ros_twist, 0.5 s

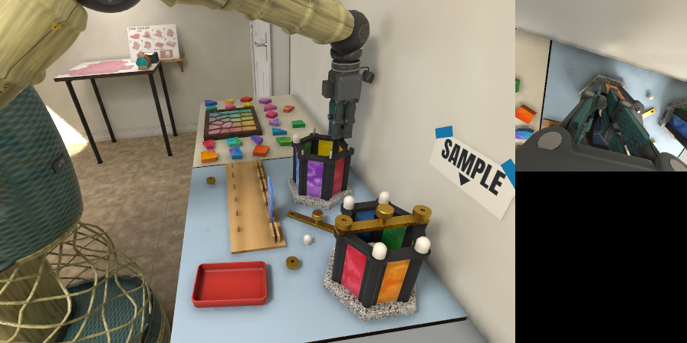R 923 -26 161, 2 -1 -100, 1 -100 1, 13. Camera 650 -689 480, 7 84 -53, 99 -11 -5

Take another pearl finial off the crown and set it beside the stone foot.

twist: {linear: {x: 0.000, y: 0.000, z: 0.012}, angular: {x: 0.00, y: 0.01, z: 0.00}}
gripper: {position: 0.007}
